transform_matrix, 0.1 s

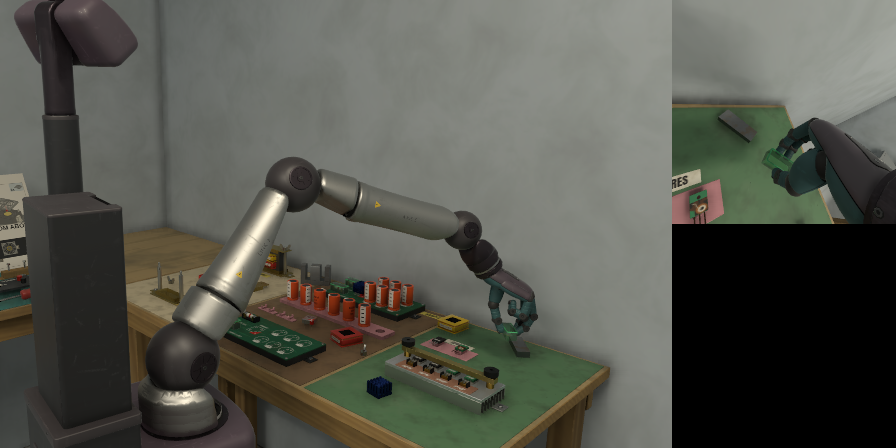R 711 -145 89, 1 0 -100, 80 -60 1, 18, tips 15 30 124, 23 63 126, 6 62 125, -10 41 59, -21 40 53. Base. Camera -333 -884 574, 60 77 -22, 79 -62 2
matrix: 0.605 0.796 0.007 0.711 0.797 -0.605 0.000 -0.145 0.004 0.006 -1.000 0.089; gripper: 0.018; thumb: 0.015 0.030 0.124; index: 0.023 0.063 0.126; middle: 0.006 0.062 0.125; ring: -0.010 0.041 0.059; little: -0.021 0.040 0.053
base: 0.000 0.000 0.000

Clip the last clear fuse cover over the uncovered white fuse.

matrix: 0.555 0.832 0.006 0.683 0.832 -0.555 0.000 -0.104 0.003 0.005 -1.000 0.118; gripper: 0.003; thumb: 0.017 0.048 0.118; index: 0.022 0.052 0.122; middle: 0.005 0.054 0.122; ring: -0.010 0.042 0.057
